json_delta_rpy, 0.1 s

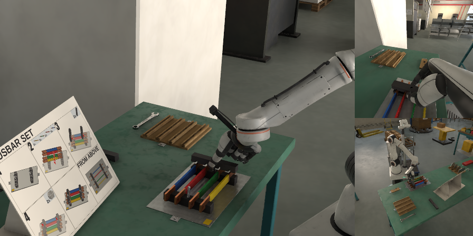R 473 181 928, 50 15 -85, 30 -95 1, 8, tips 22 45 177, 22 85 178, 10 64 89, -15 61 79, -31 59 72. Base. Camera -545 1387 1772, 64 -65 -41, -70 -72 4

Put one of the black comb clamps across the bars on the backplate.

{"arm": {"position": {"x": -0.1, "y": -0.2, "z": -4.4}, "grip": 0.00}}
